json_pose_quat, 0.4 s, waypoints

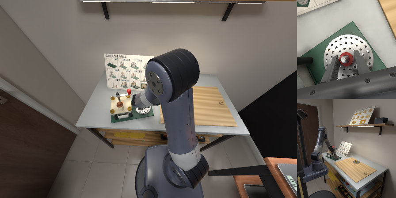R 452 211 53, 49 -4 -87, -8 -100 0, 37. Base. Camera 16 157 680, 62 2 -78, 3 -100 0
{"arm": {"position": [0.452, 0.211, 0.053], "rotation": [0.010, 0.966, -0.039, 0.256], "gripper": 0.037}, "base": [0.000, 0.000, 0.000]}

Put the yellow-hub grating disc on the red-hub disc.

{"arm": {"position": [0.452, 0.211, 0.059], "rotation": [0.009, 0.966, -0.039, 0.256], "gripper": 0.046}}
